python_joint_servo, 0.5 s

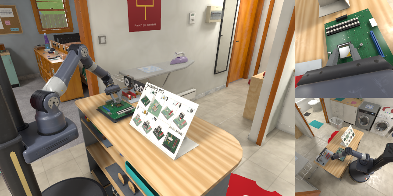R joints -16 60 69 -41 79 -46, 555 -8 65, -12 -70 -71, -98 17 0, 39. Torso joints 521. Base. Camera -281 -1003 666, 70 58 -42, 64 -77 -2
arm.servo_j([-0.275, 1.044, 1.202, -0.709, 1.370, -0.801])
arm.gripper.move(0.039)
torso.move(0.521)
base.move(0.000, 0.000, 0.000)

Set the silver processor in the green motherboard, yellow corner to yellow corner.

arm.servo_j([-0.259, 1.066, 1.218, -0.732, 1.342, -0.785])
arm.gripper.move(0.034)
